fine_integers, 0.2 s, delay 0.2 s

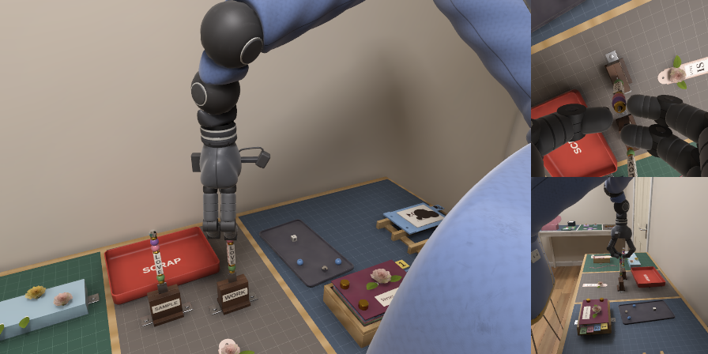R 536 115 194, 0 0 -100, -87 49 0, 10, tips 0 -18 159, 15 16 161, -15 12 159. Camera -28 330 609, 78 -42 -46, -48 -88 -1
53613,11545,19384,15796,-27115,-46,951,0,-1794,15867,1517,1607,16062,-1517,1208,15855

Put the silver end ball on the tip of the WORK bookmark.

53633,11534,19383,15794,-27115,-49,1603,0,-2071,15859,1517,1891,15969,-1517,1782,15931
